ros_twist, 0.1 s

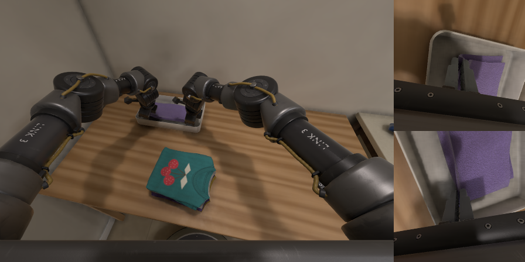R 674 33 34, 29 12 -95, 94 -21 26, 4. L 718 263 34, 32 27 -91, 94 -22 26, 7. Base. Head 0 52. Camera 125 0 652, 61 0 -79, 0 -100 0

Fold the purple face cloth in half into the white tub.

right_twist: {linear: {x: -0.013, y: 0.001, z: -0.013}, angular: {x: 0.02, y: 0.06, z: 0.04}}
right_gripper: {position: 0.002}
left_twist: {linear: {x: -0.012, y: 0.007, z: -0.011}, angular: {x: -0.01, y: 0.06, z: -0.01}}
left_gripper: {position: 0.005}
cmd_vel: {linear: {x: 0.000, y: 0.000}, angular: {z: 0.00}}
head: {pan: 0.00, tilt: 0.00}
